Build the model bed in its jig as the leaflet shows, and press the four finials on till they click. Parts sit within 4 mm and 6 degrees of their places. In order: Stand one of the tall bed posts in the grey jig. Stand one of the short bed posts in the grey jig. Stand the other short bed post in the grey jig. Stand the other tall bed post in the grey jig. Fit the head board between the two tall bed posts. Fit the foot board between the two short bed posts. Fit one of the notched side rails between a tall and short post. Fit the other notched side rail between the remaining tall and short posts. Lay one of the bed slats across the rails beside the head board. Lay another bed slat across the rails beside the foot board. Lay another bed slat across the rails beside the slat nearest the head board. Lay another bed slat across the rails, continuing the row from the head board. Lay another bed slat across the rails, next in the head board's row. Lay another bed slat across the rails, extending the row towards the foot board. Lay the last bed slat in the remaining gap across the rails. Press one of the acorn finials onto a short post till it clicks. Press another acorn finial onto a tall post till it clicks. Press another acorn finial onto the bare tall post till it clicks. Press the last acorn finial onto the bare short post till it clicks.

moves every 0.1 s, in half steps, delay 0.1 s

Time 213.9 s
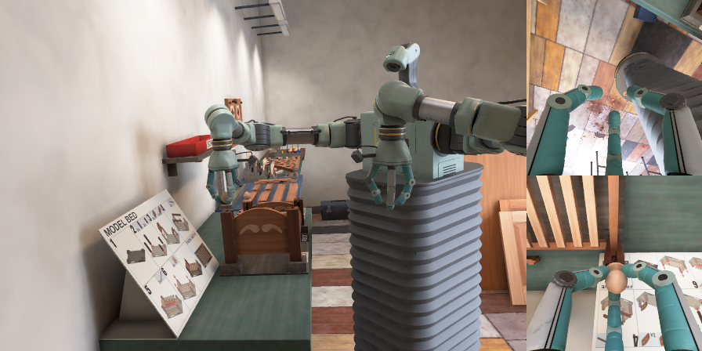C510 R467567549498600498440497420020t500484645i517510646m484509645e494527613 L573562489495600504429494570038t500528647i523487647m477487646e631522447

R502510504
R503508501
R503510501
R503510501
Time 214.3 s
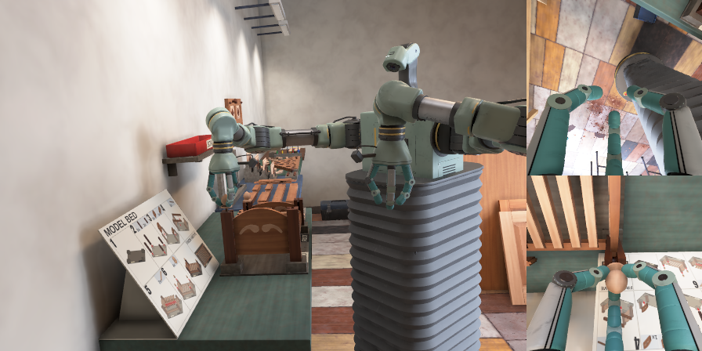C510 R467569549497600496440496420020t500484645i517510646m484509645e493529615 L573562489495600504429494570038t500528647i523487647m477487646e631522447

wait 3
Ri468484477m533487478
hold
R502498504
hold
hold
R501498502
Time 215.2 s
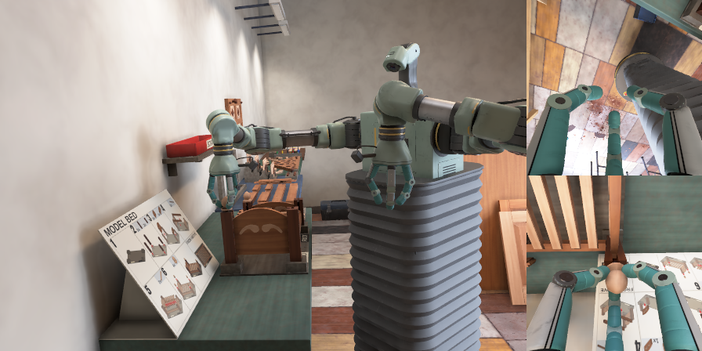C510 R467571549497600496440496420020t500485645i517510646m484510646e493530615 L573562489495600504429494570038t500528647i523487647m477487646e631522447

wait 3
R501502502
R501510502
R501518502
R503522501t500520489
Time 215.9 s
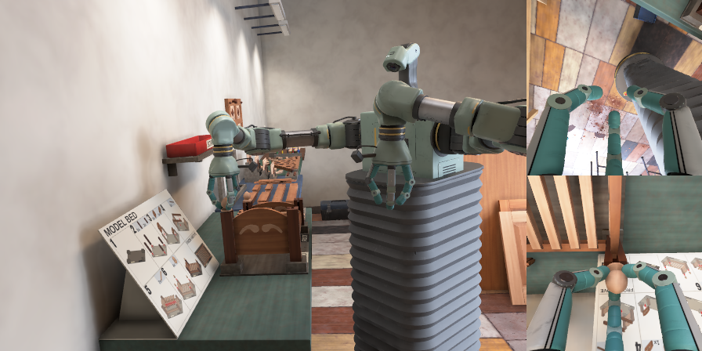C510 R467572549497600496440496420020t500485645i517510646m484510645e493531615 L573562489495600504429494570038t500528647i523487647m477487646e631522447

R501524502
R501528502
R501530502t500522487i470483479m530483478
hold
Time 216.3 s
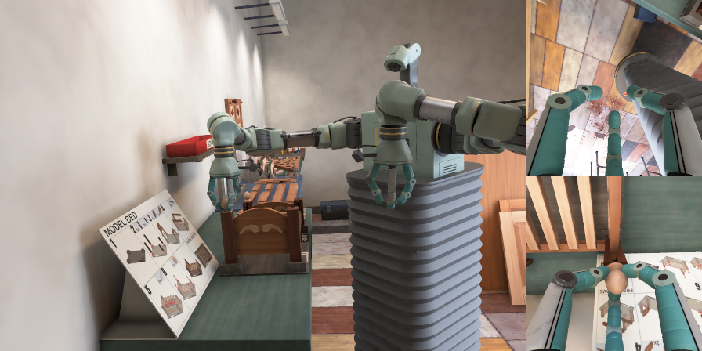C510 R467573549496600495440494420020t500485645i517510645m484509645e493532615 L574562490495600504429494570038t500528647i523487647m477487646e631522447

hold
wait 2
R502516504t500512494i484491492m516491492
R502504504t500499500i499500500m501500500
R502502504t500499500i501501500m499501500
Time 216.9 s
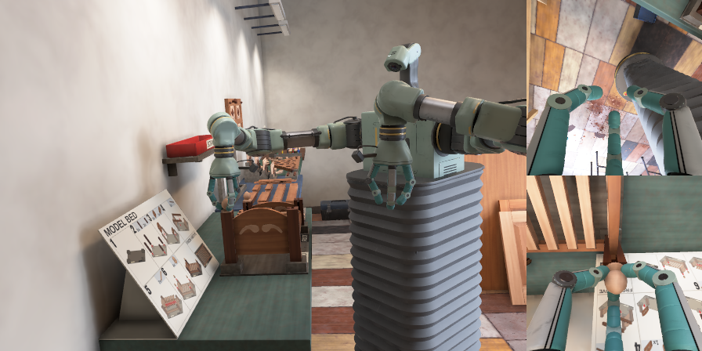C510 R467573549496600495441494420020t500484645i517509645m484508645e493533616 L574562489495600504429494570038t500528647i523487647m477487646e631522447

Rt500498500i502501500m498501500
Rt500496500i503502500m497502500
Rt500490501i506504501m493504501
Rt500488501i506504501m494504501
